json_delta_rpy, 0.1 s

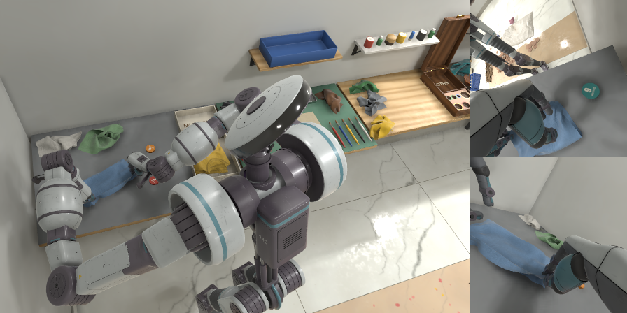R 639 134 37, 26 4 -96, 96 12 26, 0, tips 21 53 152, 30 65 156, 6 55 151. L 641 374 81, 55 -18 -81, 83 23 51, 30, tips 21 -32 153, 30 -84 155, 6 -83 155. Base. Camera -381 511 1531, 45 -42 -78, -58 -81 10

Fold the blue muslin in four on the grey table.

{"left": {"position": {"x": -0.4, "y": -0.3, "z": 3.9}, "rotation": {"roll": -1.1, "pitch": 0.1, "yaw": 3.6}, "grip": 0.25}}
